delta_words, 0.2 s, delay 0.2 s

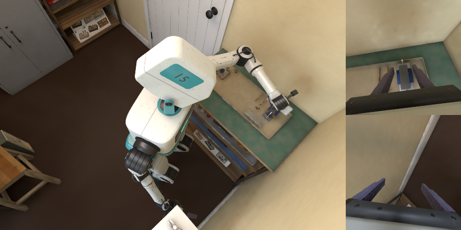R 103 1627 11, 62 77 -15, -65 61 44, 128. L 621 1159 577, 41 84 36, 66 0 -75, 65. Base. Camera 2038, 0 91 41, 100 0 0

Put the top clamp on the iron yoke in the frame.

R right 0 L down 1 tipaway 0 open 44 B500500500
